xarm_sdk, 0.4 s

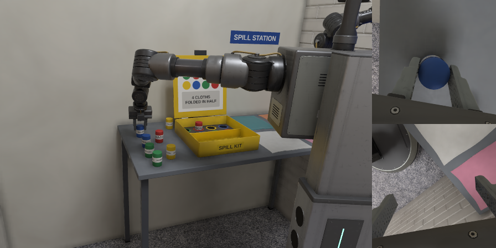R 409 -109 1102, 0 0 -100, 100 -8 0, 110. L 468 713 850, 33 8 -94, 24 -97 0, 40. Base. Camera -846 469 1340, 94 1 -33, 2 -100 4
right.set_servo_cartesian([409.3, -109.3, 1101.7, -179.9, 0.3, 85.2])
right.set_gripper_position(850)
left.set_servo_cartesian([468.2, 713.4, 850.4, 179.9, -20.0, 13.9])
left.set_gripper_position(306)
base.move(0.0, 0.0, 0.0)

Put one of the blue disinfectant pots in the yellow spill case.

right.set_servo_cartesian([409.4, -109.3, 1101.7, -179.9, 0.3, 85.1])
left.set_servo_cartesian([467.4, 713.1, 856.1, 180.0, -20.0, 13.9])
left.set_gripper_position(279)
